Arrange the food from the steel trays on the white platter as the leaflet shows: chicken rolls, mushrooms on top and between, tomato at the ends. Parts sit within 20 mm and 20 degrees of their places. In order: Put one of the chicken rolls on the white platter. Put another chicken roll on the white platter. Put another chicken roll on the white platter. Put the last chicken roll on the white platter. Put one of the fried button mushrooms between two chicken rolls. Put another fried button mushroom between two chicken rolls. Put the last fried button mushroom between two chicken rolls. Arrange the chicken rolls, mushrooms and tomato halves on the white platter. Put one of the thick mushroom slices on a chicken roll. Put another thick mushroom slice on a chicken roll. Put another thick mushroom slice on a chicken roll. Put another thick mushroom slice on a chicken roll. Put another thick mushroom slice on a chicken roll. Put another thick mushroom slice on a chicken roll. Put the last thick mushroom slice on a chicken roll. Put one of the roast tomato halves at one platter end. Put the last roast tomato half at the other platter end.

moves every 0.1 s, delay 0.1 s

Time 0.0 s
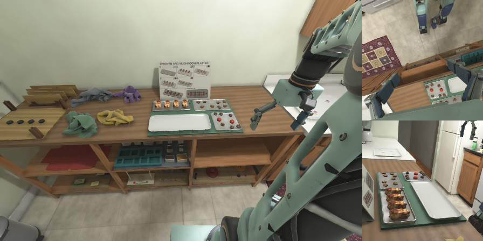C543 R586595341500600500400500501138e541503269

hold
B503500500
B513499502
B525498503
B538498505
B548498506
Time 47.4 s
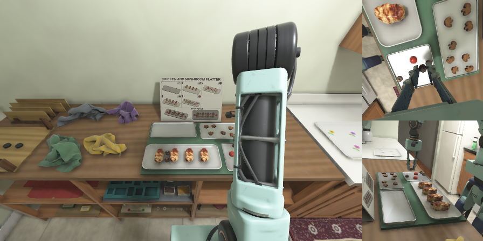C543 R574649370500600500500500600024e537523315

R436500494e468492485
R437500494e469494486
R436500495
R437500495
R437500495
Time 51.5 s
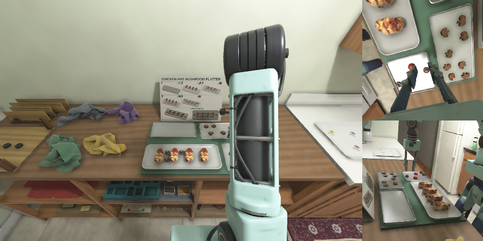C543 R573649375499600499500501600035e533524316

R514515503501500499500
R504508501
hold
R499501500
hold
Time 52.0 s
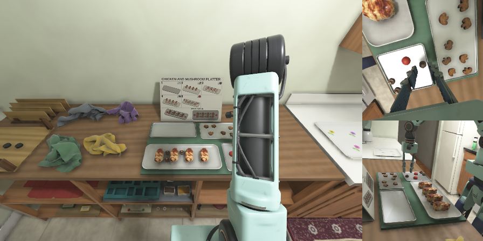C543 R579654376500600500500500600035e539529321

hold
R500509500
R500517500
R500518500
R500512500
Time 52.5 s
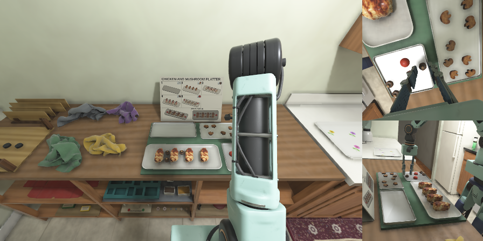C543 R579659376500600500500500600035e539530323

R500507499
R500504500
hold
hold
R500501500500500500487
hold
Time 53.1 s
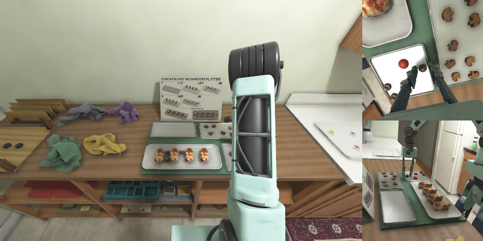C543 R579662376500600500500500600035e540532324

hold
hold
hold
hold
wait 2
R500491500
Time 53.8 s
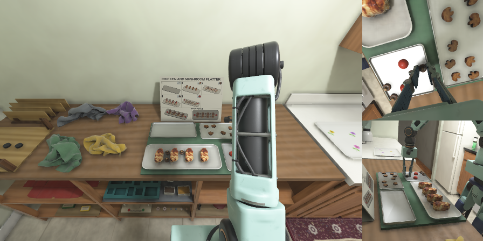C543 R579662376500600500500500600024e540532324

R498480499
R487471496
R474470492
R457478488e473480476
R445489483e469482476
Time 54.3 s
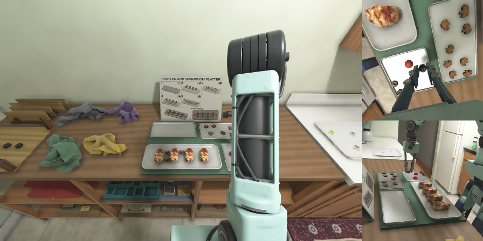C543 R573651374500600501500499600024e535525317

R439497481
R438499481
R439500481
R438500481
R439500481
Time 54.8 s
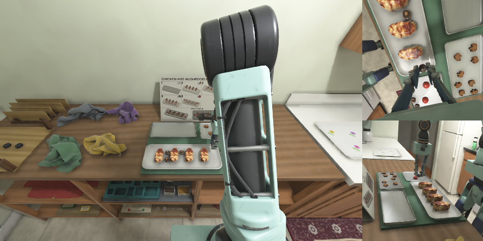C543 R541649364500600501500499600024e520517304

R440500481
R441502481
R446505483
R461508488
R477510493
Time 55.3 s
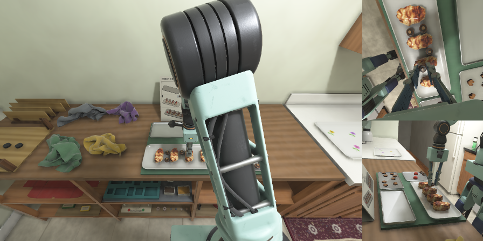C543 R512649355501600500500500600024e508515294

R490507497
hold
R500500500
hold
R500501500
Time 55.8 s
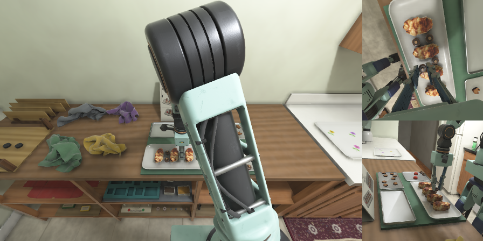C543 R503652352500600500500500600024e505516294

R500508500
R500515500
R500518500
R500517500
R501513500
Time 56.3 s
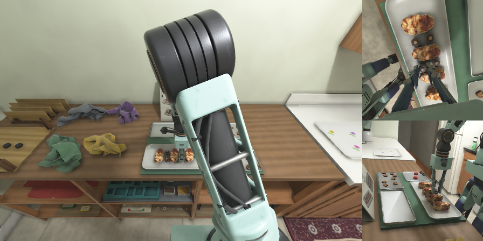C543 R503658352500600500500500600024e504518298

R500508500
R500504500
R500502500500500500507
hold
hold
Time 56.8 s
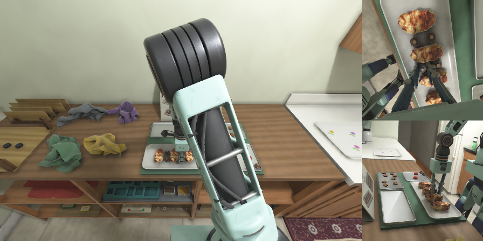C543 R503662352500600500500500600025e503520301

hold
hold
hold
R500485500
R503470499500500500505
R517464497
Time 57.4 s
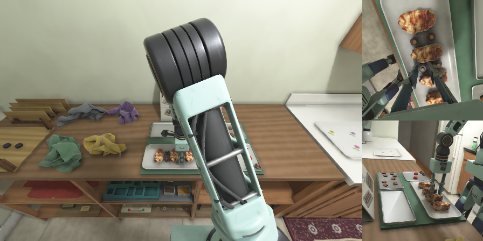C543 R503661352500600500500500600031e503519299

R535468496
R552480495
R562491493
R566498492
R567500492
